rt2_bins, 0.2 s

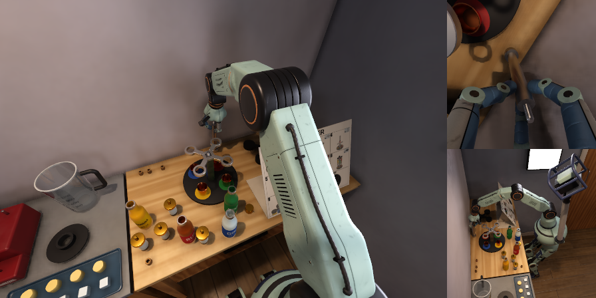R 659 -32 161, 22 0 -97, 97 4 22, 18, tips 0 -16 147, 15 9 147, -14 8 147. Base. Camera 45 179 712, 63 -26 -73, -39 -92 0

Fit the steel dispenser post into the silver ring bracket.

0 127 127 133 128 128 129 253 128 136 123 118 123 120 138 123 119 128 128 128
